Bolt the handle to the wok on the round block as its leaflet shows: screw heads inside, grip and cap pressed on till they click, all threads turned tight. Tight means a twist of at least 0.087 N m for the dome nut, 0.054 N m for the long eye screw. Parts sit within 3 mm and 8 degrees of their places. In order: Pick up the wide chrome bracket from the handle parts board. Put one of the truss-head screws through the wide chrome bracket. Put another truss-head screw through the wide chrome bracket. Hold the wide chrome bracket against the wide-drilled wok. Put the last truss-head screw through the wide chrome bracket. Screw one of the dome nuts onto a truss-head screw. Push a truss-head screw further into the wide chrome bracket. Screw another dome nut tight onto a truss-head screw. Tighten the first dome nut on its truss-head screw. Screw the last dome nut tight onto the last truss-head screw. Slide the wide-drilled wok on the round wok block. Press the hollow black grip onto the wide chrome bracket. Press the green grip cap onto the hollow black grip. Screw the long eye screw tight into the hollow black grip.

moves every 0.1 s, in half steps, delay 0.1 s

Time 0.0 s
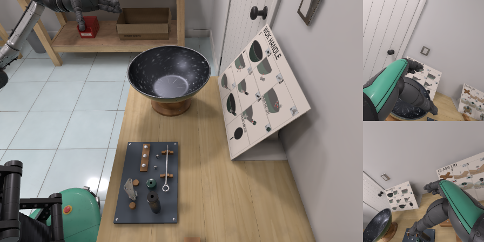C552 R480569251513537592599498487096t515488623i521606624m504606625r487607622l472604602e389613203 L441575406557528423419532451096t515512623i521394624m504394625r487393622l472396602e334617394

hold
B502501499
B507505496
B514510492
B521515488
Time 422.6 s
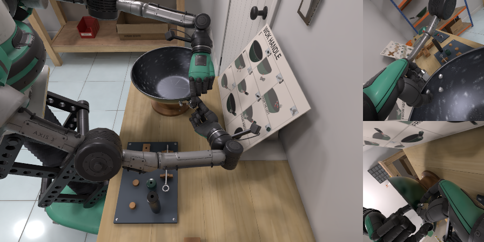C552 R512630373450457576502587550005t515533625i516562626m506544575r490540566l479539559e455606310 L510625371498596473507527596031t516485624i515421625m506455563r490457556l478458551e438575431

R496502500
hold
hold
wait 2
Rt500502500i500498500
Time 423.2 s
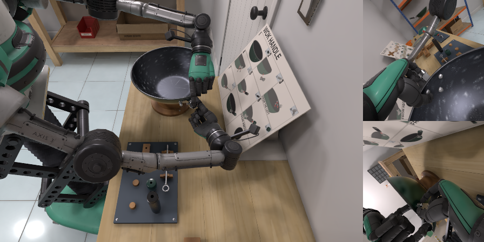C552 R512630373450457576502587550005t515533625i516562626m506544575r490540566l479539559e454606310 L510625371498596473507527596031t516485624i515421625m506455563r490457556l478458551e438575431

Rt500506500i500493500
hold
Rt500501499i501491499
Rt500506498i501492498m501500499r500500499
Rt502517494i503483493m501500497r500500497l500500498
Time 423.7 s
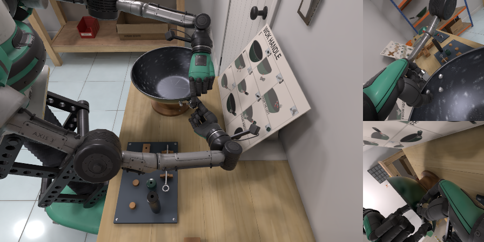C552 R512631373450458576502587550001t515535625i516558627m506544574r490540566l479539559e454606310 L510625371498596473507527596031t516485624i515422625m506455563r490457556l478458551e438575431

Rt503527489i505474487
Rt504530487i506471485m500500497r500500497l501500497
Ri506470485m500500497r500500497
Rm500500497r500500497l501501498
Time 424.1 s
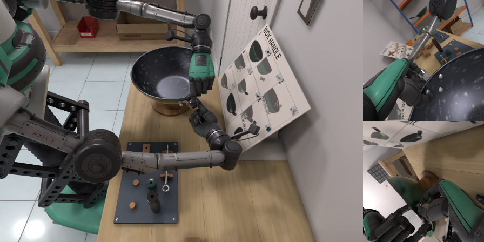C552 R512631373450458576502587550000t514537624i516557626m507544571r490540563l479539557e454606309 L510625371498596473507527596031t516485624i515421625m506455563r490457556l478458551e438575431

Rm500500497r500500497l501501498
Rt506528487m500500497r500500497l500500498
Rm500500497l500500498
Rm500500497r500501497l500500498
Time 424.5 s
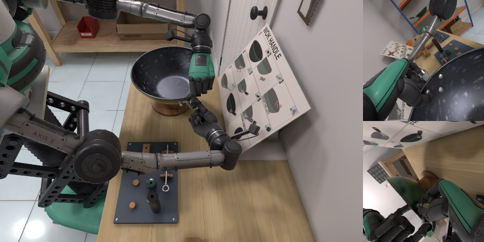C552 R512631373450458576502587550000t513537624i516557626m507544568r491540560l479540554e454607309 L510625371498596473507527596031t516485624i515421625m506455563r490457556l478458551e438575431

hold
Rm500500497l500501498
hold
Rm500501498r499501499
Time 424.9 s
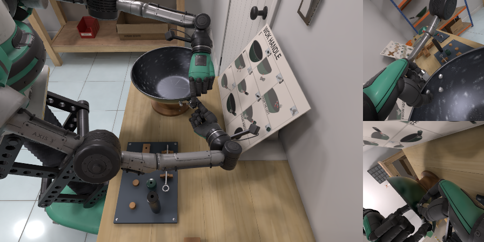C552 R512631373450458576502587550000t513537624i516557626m507544564r491541557l479541552e454607309 L510625371498596473507527596031t516485624i515421625m506455563r490457556l478458551e438575431

hold
hold
Rt507528488r500502499l500501500
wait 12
Rt506522491i504477490
R502500499t502508498i501492498
Rt500499500i500501500
Ri500501500
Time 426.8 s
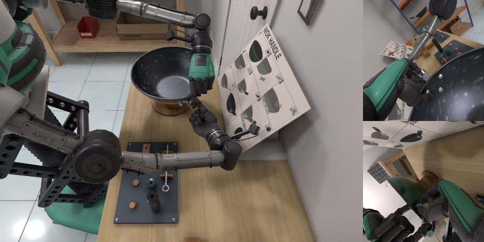C552 R512630373450458576502587550000t514537624i516557627m507545563r490543556l478542551e454606309 L510625371498596473507527596031t516485624i515421625m506455563r490457556l478458551e438575431

Rt500498500i500502500
Rt500498500i499502500
Rt501496499i499505499m500500502r500499501l500499501
Ri499503499r500499502l500500503
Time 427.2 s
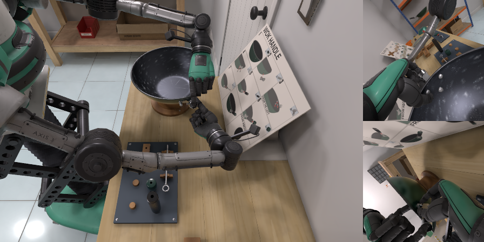C552 R512631373450457576502587550004t514533624i515560626m507545563r490543556l478542551e455606310 L510625371498596473507528596031t516485624i515421625m506455563r490457556l478458551e438575431

Rt501499500i500501499m500499507r500498506l500499504
Rm500499504r500499504l501498506
Rm500499507r500498506
Rt501501500m499500505r500499505l500500502
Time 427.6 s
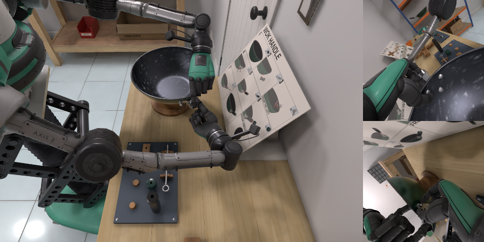C552 R512631373450457576502587550006t514532624i515562625m507544569r490541562l479540557e455606310 L510625371498596473507528596031t516485624i515421625m506455563r490457556l478458551e438575431

Rm499500505r500499503l500500502
Rr500500502
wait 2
Rl501499501
hold
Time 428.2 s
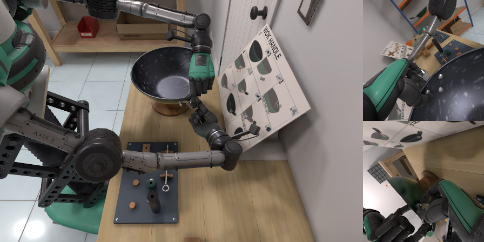C552 R512631373450457576502587550005t515533624i516561625m506544574r490540566l479539560e455606310 L510625371498596473507528596031t516485624i515421625m506455563r490457556l478458551e438575431

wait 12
Rt500505500i501495500
hold
Ri500495500
Rt500501500
Rt501510496i501490496m500500499r500500499l500500499
Rt502521492i504480491m500500497r500500497l500500497
